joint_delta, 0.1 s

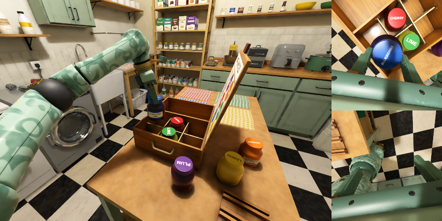R joints 18 127 13 125 164 -103 67, 350 -342 236, -5 0 -100, 0 -100 0, 110. L joints 112 43 -74 71 138 -124 23, 624 292 227, 16 -19 -97, -77 -64 0, 59. Torso joints 231. Base. Head 25 30. Camera 196 38 449, 79 37 -50, 42 -91 0

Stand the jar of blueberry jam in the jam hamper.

R501499499501500500500500 L495435508369447512455490 B500500500
